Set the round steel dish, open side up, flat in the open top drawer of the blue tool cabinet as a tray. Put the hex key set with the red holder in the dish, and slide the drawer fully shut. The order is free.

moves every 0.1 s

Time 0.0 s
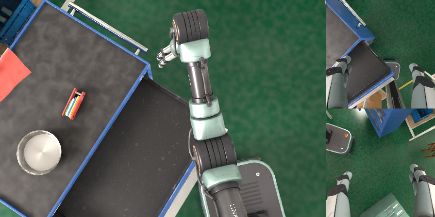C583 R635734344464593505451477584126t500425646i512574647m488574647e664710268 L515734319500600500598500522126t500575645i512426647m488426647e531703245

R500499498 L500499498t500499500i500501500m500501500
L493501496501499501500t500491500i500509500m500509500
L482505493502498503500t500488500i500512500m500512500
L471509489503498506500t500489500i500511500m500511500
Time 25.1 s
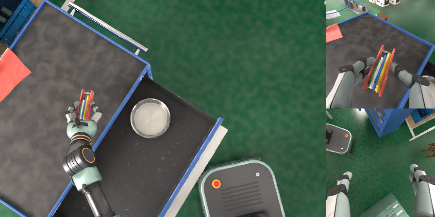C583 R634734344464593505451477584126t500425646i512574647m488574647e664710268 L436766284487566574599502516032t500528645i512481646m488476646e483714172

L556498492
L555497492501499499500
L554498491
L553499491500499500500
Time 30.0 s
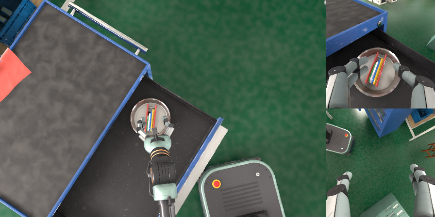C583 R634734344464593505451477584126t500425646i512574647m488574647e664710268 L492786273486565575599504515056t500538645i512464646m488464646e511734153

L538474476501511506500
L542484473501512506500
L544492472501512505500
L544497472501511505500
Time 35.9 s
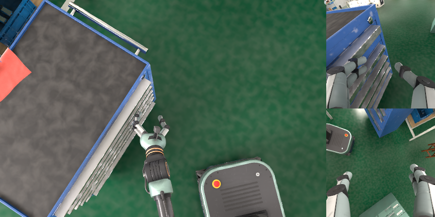C583 R634734344464593505451477584126t500425646i512574647m488574647e664710268 L487798278487559579596528495063t500541645i512461647m488461647e515737156

L535480472500504500500t500510500
L532477473500504500500
L528477476500503500500
L522481481500502500500
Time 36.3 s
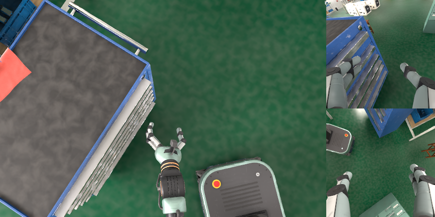C583 R635734344464593505451477584126t500425646i512574647m488574647e664710268 L502788265491559580595529489089t500554645i512448646m488447647e516732142

L515486486500502500500
L508492493
L503497497
hold
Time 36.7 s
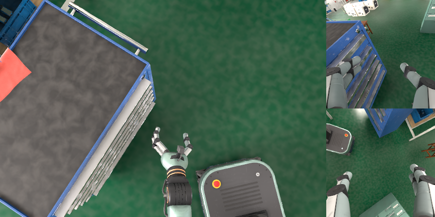C583 R635734344464593505451477584126t500425646i512574647m488574647e664710268 L506785262492560580595529488089t500554645i512448646m488447647e515729138

hold
hold
hold
hold
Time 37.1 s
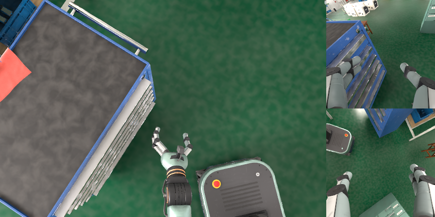C583 R635734344464593505451477584126t500425646i512574647m488574647e664710268 L506785262492560580595528488089t500554645i512448646m488447647e515729138

hold
hold
hold
hold
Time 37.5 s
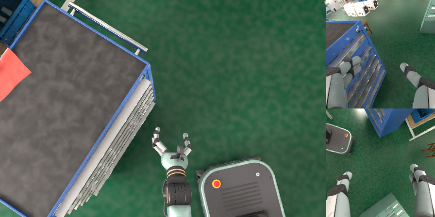C583 R635734344464593505451477584126t500425646i512574647m488574647e664710268 L506785262492560580595528488089t500554645i512448646m488447647e515729138

done
